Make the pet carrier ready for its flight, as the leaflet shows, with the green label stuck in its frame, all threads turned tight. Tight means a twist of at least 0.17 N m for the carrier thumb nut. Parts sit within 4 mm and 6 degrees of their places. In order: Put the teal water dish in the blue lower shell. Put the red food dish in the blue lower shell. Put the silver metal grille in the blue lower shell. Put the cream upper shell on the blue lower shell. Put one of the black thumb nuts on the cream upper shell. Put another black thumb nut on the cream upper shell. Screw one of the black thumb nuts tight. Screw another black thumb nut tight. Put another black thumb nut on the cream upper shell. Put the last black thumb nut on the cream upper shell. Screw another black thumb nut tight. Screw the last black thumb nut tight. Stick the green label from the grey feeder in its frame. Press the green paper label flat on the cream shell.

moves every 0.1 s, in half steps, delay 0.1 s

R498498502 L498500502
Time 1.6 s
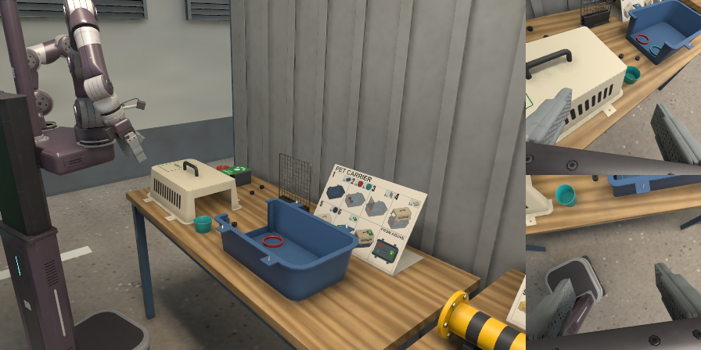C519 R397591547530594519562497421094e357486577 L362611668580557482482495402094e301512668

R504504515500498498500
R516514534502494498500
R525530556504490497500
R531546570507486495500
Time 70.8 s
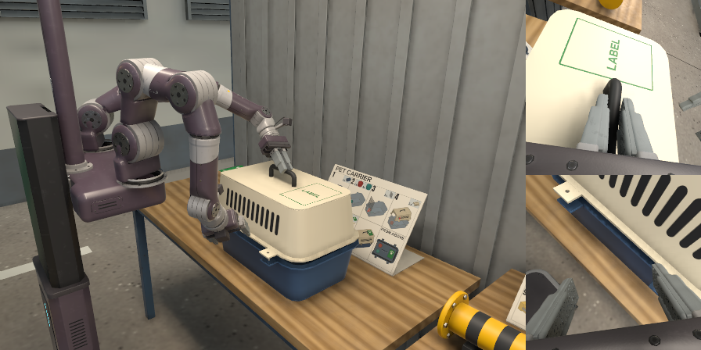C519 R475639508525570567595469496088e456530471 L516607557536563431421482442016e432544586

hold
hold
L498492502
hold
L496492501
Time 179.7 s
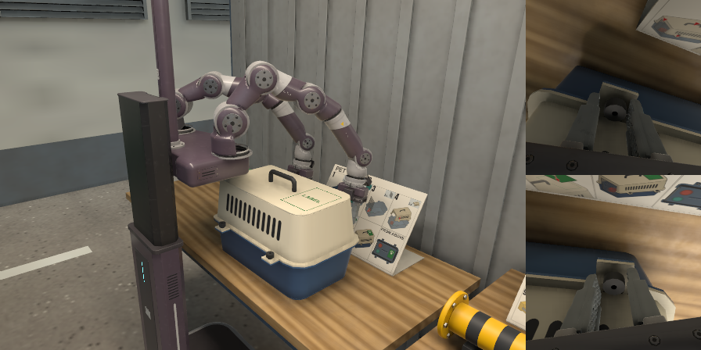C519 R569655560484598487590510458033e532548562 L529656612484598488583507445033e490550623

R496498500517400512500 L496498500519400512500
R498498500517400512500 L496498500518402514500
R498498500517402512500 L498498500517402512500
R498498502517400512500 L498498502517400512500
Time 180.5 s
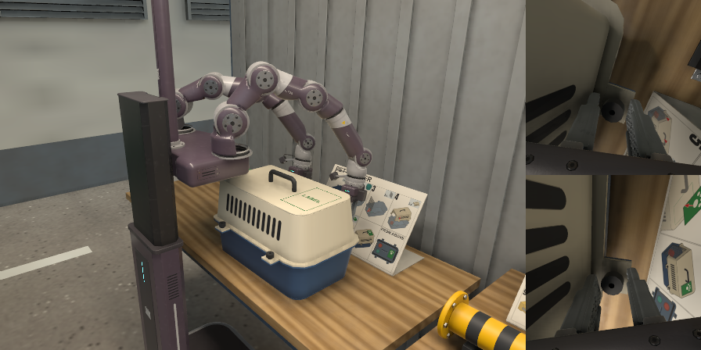C519 R569655560484598487545519587025e533546562 L528656612483598488559520578029e490550623

R498500500491560491500 L498498502489558493500
R498500500485592488500 L498498500483592488500
R498500500483600488500 L498498500482600486500
R498500500482602486490 L496498500482600486500
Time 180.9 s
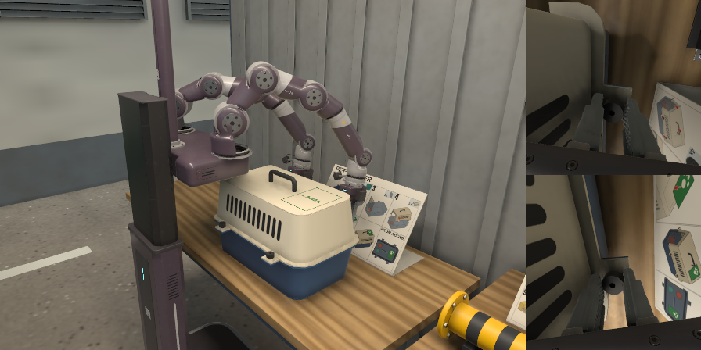C519 R569655560483598488586521546025e533546562 L529656612483598488593520531026e490550623

R498500500482600486500 L496498500483598488490
R498500500484600486500 L496498500483600488500
R498500500484600486500 L496498500481600488500
R498500500484602486500 L494498499481598488500
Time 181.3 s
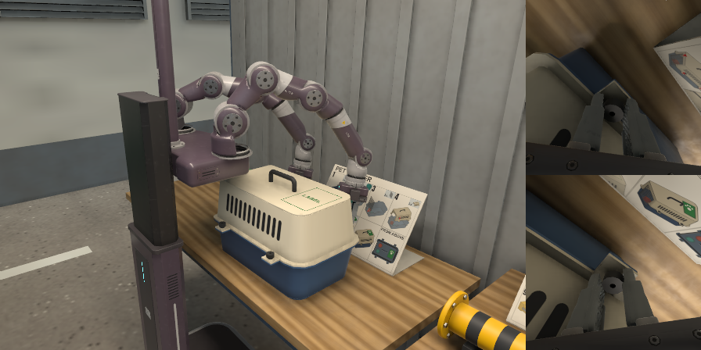C519 R569655560483598487595513473024e533547562 L529656612484598488590510457025e490550623

R498500500484602486500 L494498499483598488500
R498500500484600486500 L494498499483598488500
R498500500484592486500 L494498501483592488500
R498498500489558491500 L494496501487558492500
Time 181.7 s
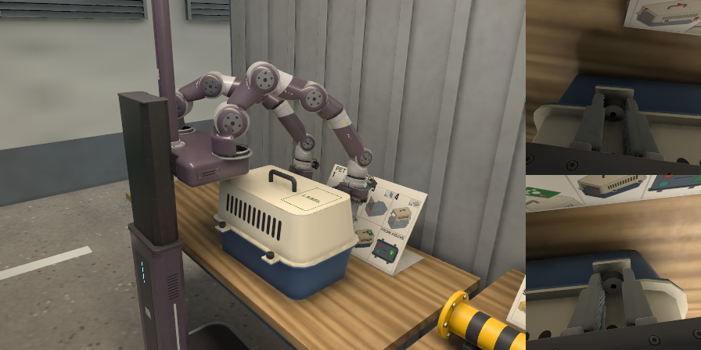C519 R569655560483598488553499415024e533547562 L529656612484598488539495408024e490550623

R498498500495522495500 L494496501494522497500
hold
R498498500496500498504
hold
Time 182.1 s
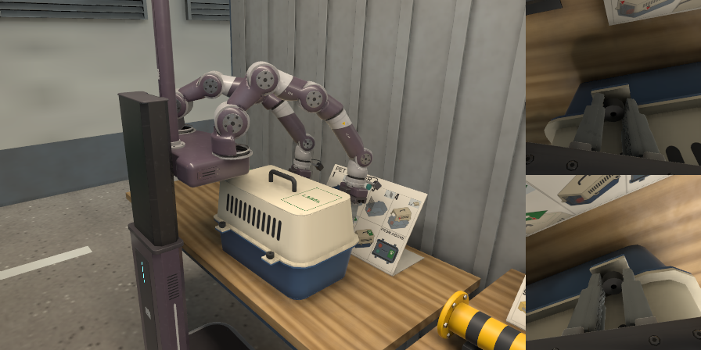C519 R569655560483598488544497410024e532547562 L529656612484598488529493405024e489550623

hold
L496498500500500500500
hold
hold
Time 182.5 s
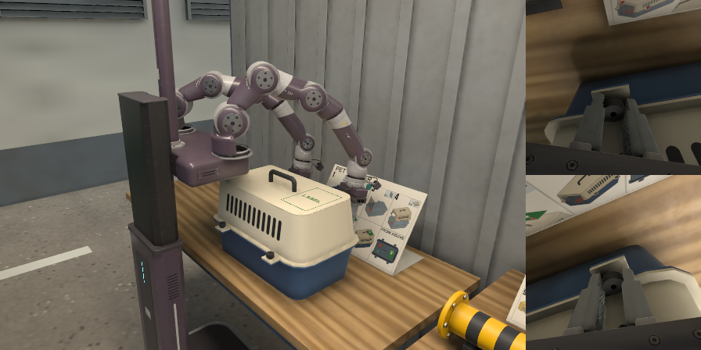C519 R569655560483598487545496411024e532547562 L529656612484598488529493404024e489550623

hold
L498498500500500500500
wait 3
R498498500500494500510 L496498500500492500510
R498496502505458505509 L496496501505456505509
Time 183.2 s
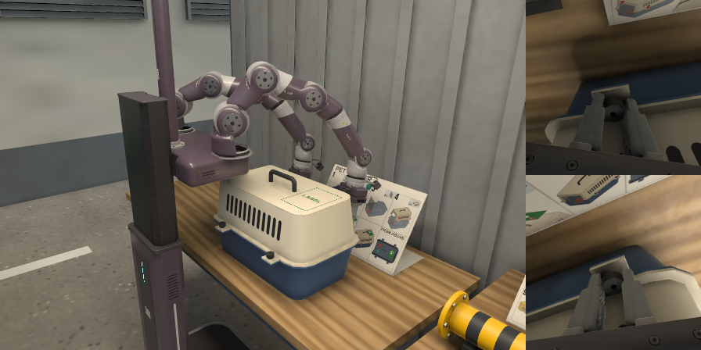C519 R569655560483598487546496411031e533547562 L529656612484598488531494405033e489550623

R498498502513422510500 L496496503513418510500
R496498501517404512500 L496496501517402512500
R496498500517400512500 L496498500516400514500
R496496500517400512500 L496498500516400514500
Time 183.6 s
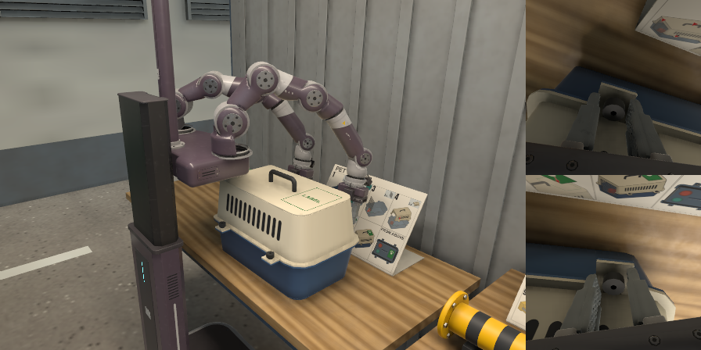C519 R569655560484598487591510459033e533546562 L529656612484598488583507445033e490550623

R496498500515400512500 L498498502517402512500
R498498500515400512500 L498498502519402512500
R498498502516400514500 L496498500519400512500
R496498500516402514500 L496498500517400512500
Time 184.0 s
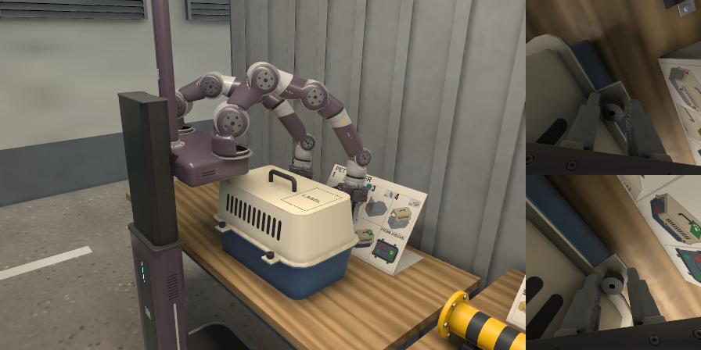C519 R569655560484598487592520534033e534546563 L529656612483598488597519518033e490550623

R496498500517402512500 L498498500517402512500
R498496502517400512500 L498498500518400514500
R498496502515414512485 L496498500515414512485
R498498500502484502500e498508500 L496500501502484500500e502502502
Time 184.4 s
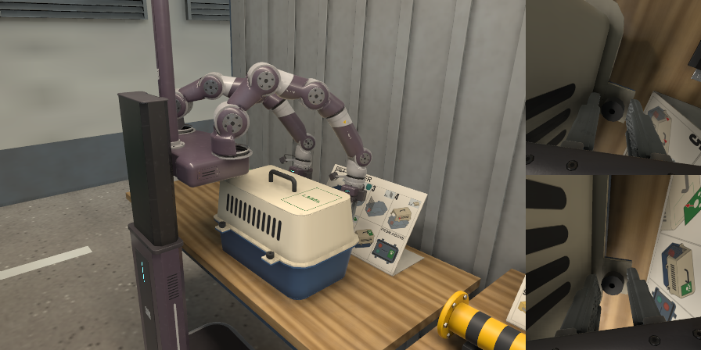C519 R569655560484598487546519587032e535545563 L529656612483598487559520578026e490550623

R498498500491558493500 L498500502489558493500
R498498500483594488500 L498500502483594488500
R498500500481602488500 L498500500481602488500
R498500500482600486500 L498498500483600488490
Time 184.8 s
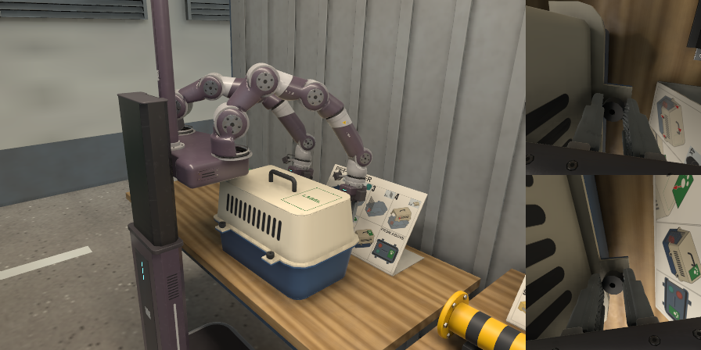C519 R569655560484598487586521546025e534546562 L529656612483598488593520531025e490550623

R498500500484600486490 L498498500484598486500
R498500500484598486500 L496498500482598486500
R498500502484600486500 L496498500482600486500
R498500502484600486500 L496498501481600488500
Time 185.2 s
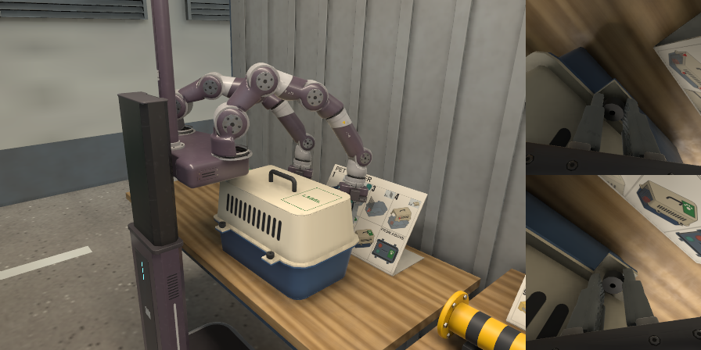C519 R569655560483598487595512472024e533546563 L529656612484598488590509457024e490550623

R498500500484600486500 L496498501483600488500
R498500500484598486500 L496498501483598488500
R498498500485586488510 L496498500485586490510
R498498500497518496509 L496498500496518498509
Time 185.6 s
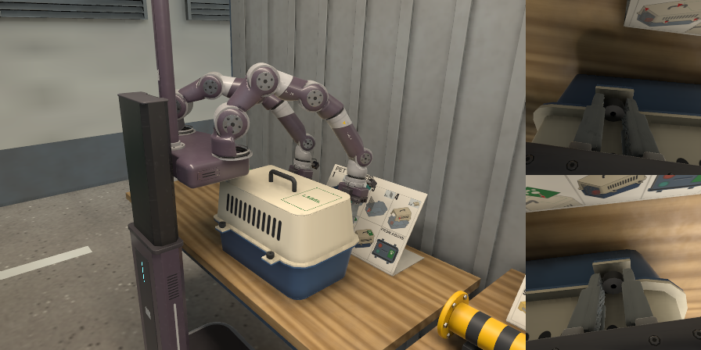C519 R569655560483598487554499416024e533547562 L529656612483598488540496408034e489551623

R498498500509442505500 L496496501509442505500
R496498501515406512500 L496498501515406510500
R496498501517400512500 L498498502517400512500
R498498500517398512500 L498498500518400514500
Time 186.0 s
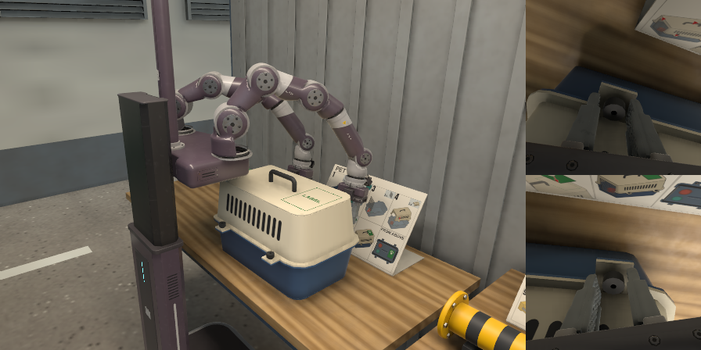C519 R569655560483598487591510459033e534546563 L529656612484598488583507445033e489550623

R498498500517400512500 L498498500518402514500
R496498500517402512500 L498498500517402512500
R498496500517402512500 L496498500517400512500
R498496502517400512500 L496498501519400512500
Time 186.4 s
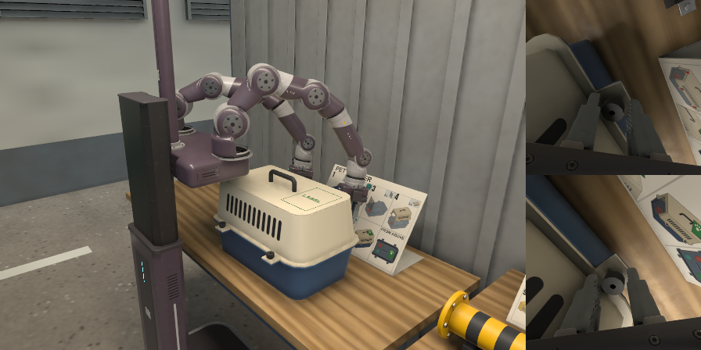C519 R569655560484598487592519533033e534545562 L529656612483598487597519517033e490550623

R498498502517400512500 L498498502519400512500
R498498500515402512500 L498498500517402512500
R498498500513414512485 L496498500515414512485
R496498501502484502500 L496498500504484502500
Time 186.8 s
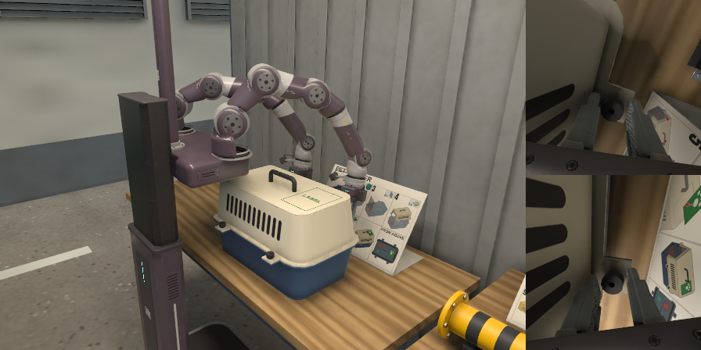C519 R569655560484598487546519587032e535545563 L529656612483598487559520578025e490550623

R496498501491558493500 L498498502489558493500
R496498501485594488500 L498500500483594488500
R496498501483600488500 L498500500482600486500
R496498501483602488500 L498498500482600486490
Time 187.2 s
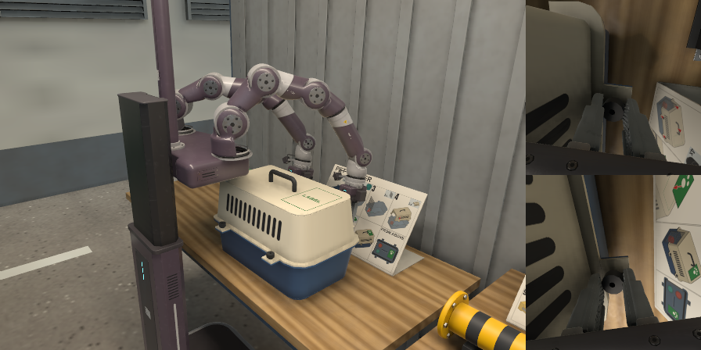C519 R569655560484598487586520547025e535545562 L529656612483598488593520531025e490550623

R496498501483602488490 L498498500481598488500
R498498502484602486500 L496498500481600488500
R498498502484600486500 L496498500482598486500
R498500502484602486500 L496498500482600486500
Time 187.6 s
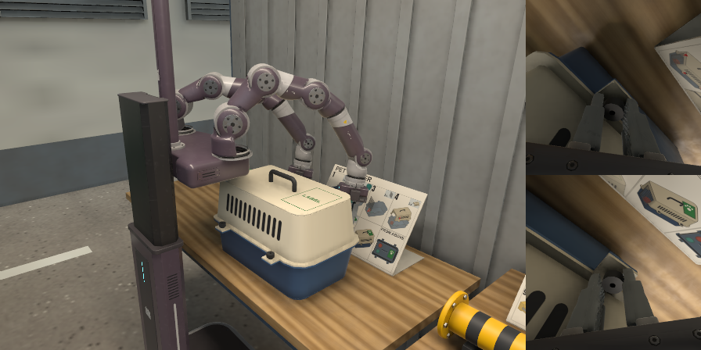C519 R569655560484598487596512473024e535545563 L529656612484598488590509457024e490550623

R498500502484602486500 L496498501483600488500
R498500502484602486500 L496500501483600488500
R498498500485588488510 L496500501485584488510
R498498500496516498509 L496500501494516497509
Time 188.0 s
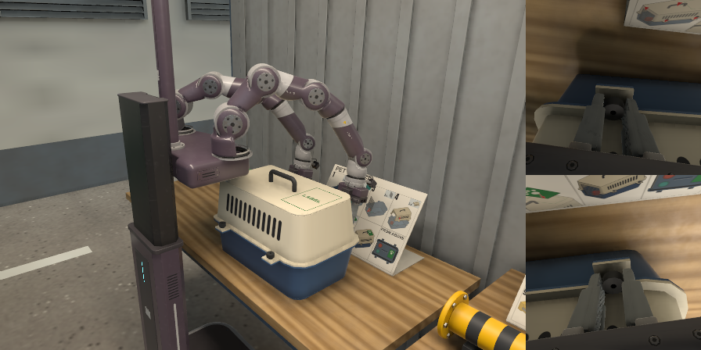C519 R569655560483598488554499416028e534545562 L529656612484598488540496409031e489551623

R498498500507442507500 L498498502507442507500
R496498501515406512500 L498498500517406510500
R496498500517398512500 L498498500519400512500
R498498500517400512500 L496498500519400512500
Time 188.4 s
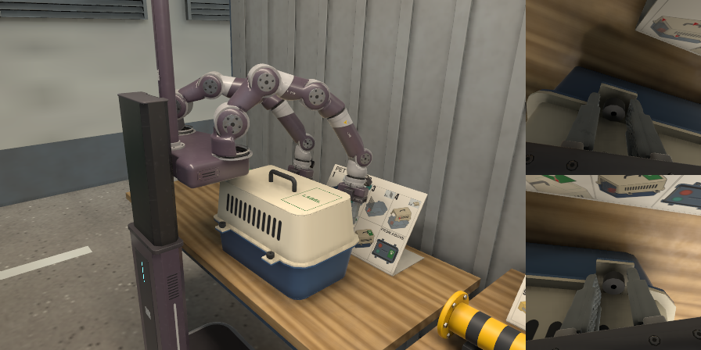C519 R569655560484598487591510459033e535545563 L529656612484598488583507445033e489551623

R498496500517402512500 L496498500517400512500
R498498502517400512500 L498498500517400512500
R498498502517400512500 L498498502516402514500
R496498500516400514500 L496498501518402514500
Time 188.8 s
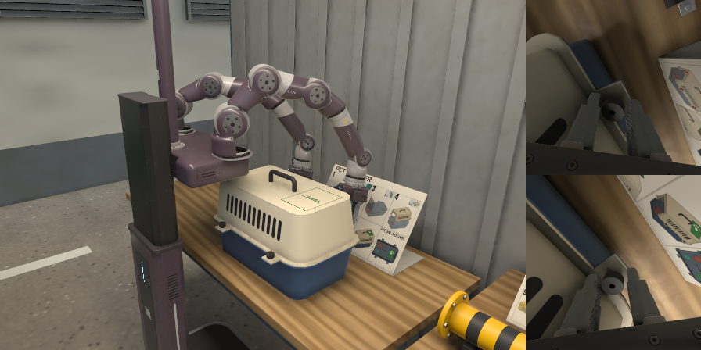C519 R569655560484598487593519533033e535544563 L529656612483598488597519517033e490551623

R498496500516400514500 L498498500519400512500
R498498500517402512500 L496498500519400512500
R496498500515416510485 L496498500515414510485
R496498501502484502500 L498498500502484502500
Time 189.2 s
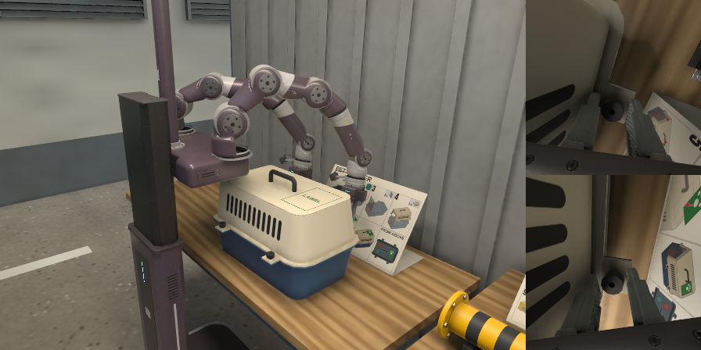C519 R569655560484598488546518587025e536544563 L529656612483598488559520578025e490550623

R498496502489558493500 L498498502489558493500
R498496502483592488500 L498498502483594488500
R498498502483600488500 L498498500482600486500
R498498502484602486490 L498498500482600486490
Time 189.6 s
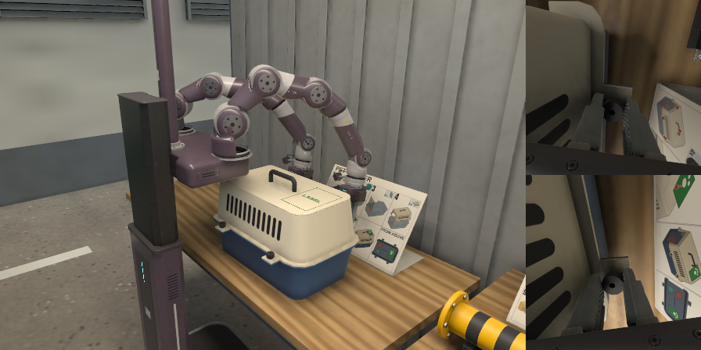C519 R569655560484598487586521547025e536544563 L529656612483598488593520531025e490551623

R498498502484600486500 L498498500481600488500
R498498502484600486500 L498498500481600488500
R498498502483600488500 L496498500482600486500
R498498502484600486500 L496498500482600486500
